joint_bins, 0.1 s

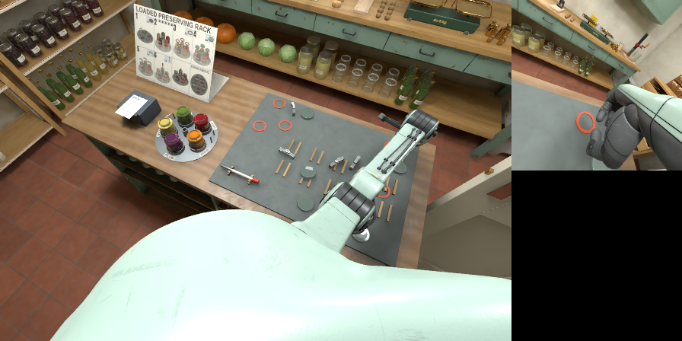R joints 62 43 55 -2 -61 4, 451 -680 59, 1 0 -100, 40 -91 1, 7, tips 22 37 129, 24 75 130, 8 52 89, -13 49 80. Torso joints 653. Head -17 60. Camera 93 -20 796, 48 -14 -87, -29 -96 0

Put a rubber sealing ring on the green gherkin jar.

129 129 126 128 129 128 16 128 128 128 128 128 128 128 128 128 128 128 128 128 128 128
